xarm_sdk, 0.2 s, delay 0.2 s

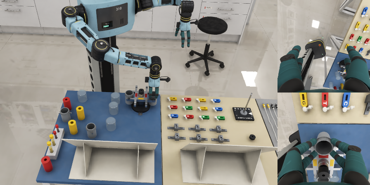R 480 90 112, 1 0 -100, 87 -49 1, 33, tips 19 -24 130, 19 25 131, -19 24 131, -19 -24 131. L 303 390 305, 0 0 -100, 96 -26 0, 112, tips 19 66 131, 19 -66 131, -19 -66 131, -19 66 131. Base. Camera 1479 -557 1226, -64 35 -68, 46 89 2
right.set_servo_cartesian([479.5, 90.4, 111.5, 179.7, 0.0, 60.9])
right.set_gripper_position(248)
right.move_thumb(18.9, -24.2, 130.3)
right.move_index(18.6, 24.7, 130.7)
right.move_middle(-18.6, 24.3, 130.6)
right.move_ring(-18.6, -24.2, 130.6)
left.set_servo_cartesian([302.6, 390.3, 305.2, -179.9, 0.1, 74.6])
left.set_gripper_position(850)
left.move_thumb(18.6, 66.1, 131.0)
left.move_index(18.6, -66.1, 131.0)
left.move_middle(-18.6, -66.1, 131.0)
left.move_ring(-18.6, 66.1, 131.0)
base.move(0.0, 0.0, 0.0)

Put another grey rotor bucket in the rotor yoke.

right.set_servo_cartesian([479.5, 90.9, 111.7, 179.6, -0.1, 61.0])
right.set_gripper_position(309)
right.move_thumb(18.9, -28.2, 130.3)
right.move_index(18.6, 28.6, 130.8)
right.move_middle(-18.6, 28.3, 130.6)
right.move_ring(-18.6, -28.8, 130.5)
left.set_servo_cartesian([302.7, 390.2, 305.1, -179.9, 0.1, 74.6])
